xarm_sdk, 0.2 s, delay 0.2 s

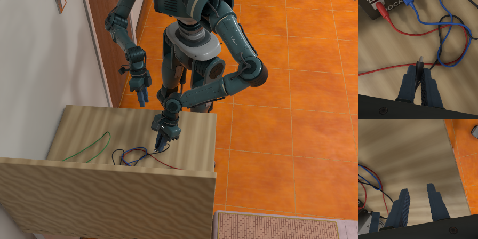R 358 176 927, 11 34 -93, -77 -56 -30, 29. L 422 387 898, 42 4 -91, 6 -100 -1, 11. Base. Camera 860 1194 2162, -35 -53 -77, -82 58 -2
right.set_servo_cartesian([357.8, 176.5, 927.5, -162.2, 11.7, -50.0])
right.set_gripper_position(223)
left.set_servo_cartesian([422.1, 386.5, 898.4, -179.3, -24.8, 3.4])
left.set_gripper_position(84)
base.move(0.0, 0.0, 0.0)

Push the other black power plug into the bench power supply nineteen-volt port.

right.set_servo_cartesian([357.5, 176.7, 927.5, -162.2, 11.7, -50.0])
left.set_servo_cartesian([406.7, 457.0, 897.3, -179.3, -24.9, 31.9])
left.set_gripper_position(0)
base.move(0.3, -0.1, 0.0)
